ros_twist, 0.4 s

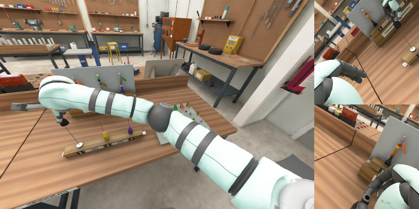R 547 219 224, -6 38 -92, 99 13 -1, 4, tips 15 26 90, 16 47 92, 6 37 53. L 307 402 318, 0 0 -100, -100 0 0, 81, tips 13 10 103, 18 -89 104, 3 -90 105. Base. Head -20 32. Camera 153 -27 550, 72 -30 -63, -34 -94 5

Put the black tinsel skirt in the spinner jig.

right_twist: {linear: {x: 0.000, y: 0.016, z: -0.016}, angular: {x: 0.01, y: 0.01, z: 0.01}}
right_gripper: {position: 0.000}
right_thumb: {thumb_x: 0.000, thumb_y: 0.000, thumb_z: 0.000}
right_index: {index_x: 0.000, index_y: 0.000, index_z: 0.000}
right_middle: {middle_x: 0.000, middle_y: 0.000, middle_z: 0.000}
left_twist: {linear: {x: 0.000, y: -0.001, z: 0.000}, angular: {x: 0.00, y: 0.00, z: 0.00}}
left_gripper: {position: 0.081}
left_thumb: {thumb_x: 0.000, thumb_y: 0.000, thumb_z: 0.000}
left_index: {index_x: 0.000, index_y: 0.000, index_z: 0.000}
left_middle: {middle_x: 0.000, middle_y: 0.000, middle_z: 0.000}
cmd_vel: {linear: {x: 0.000, y: 0.000}, angular: {z: 0.000}}
head: {pan: 0.00, tilt: 0.00}
